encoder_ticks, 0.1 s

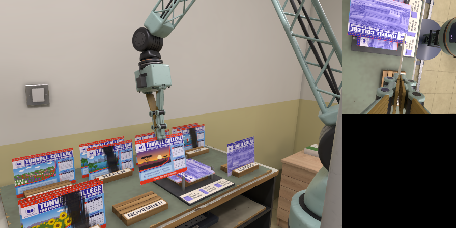R joints -19 22 115 7 57 105, 548 216 252, -26 2 -97, -97 0 26, 0. Torso joints 157. Camera -147 731 498, 76 -62 -20, -63 -78 2
1830,2299,3352,2127,2702,3240,0,157

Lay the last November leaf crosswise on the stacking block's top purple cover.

1889,2328,3321,2106,2762,3196,0,157
